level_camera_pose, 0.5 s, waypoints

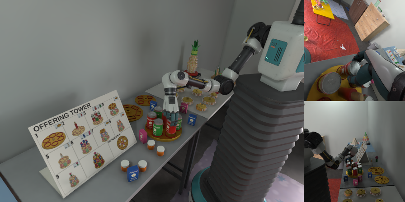R 147 609 846, 0 100 0, 7 0 -100, 46, tips 15 15 124, 24 76 125, 6 76 125, -10 42 56, -22 42 51. Base. Camera 721, 3 50 86, 100 -6 0
R537652461500600500507500400046t500500500i500500500m500500500r500500500l500500500 B500500500

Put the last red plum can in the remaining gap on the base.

R537653462500600500507500400031t501521496i499489498m500490497l501499500
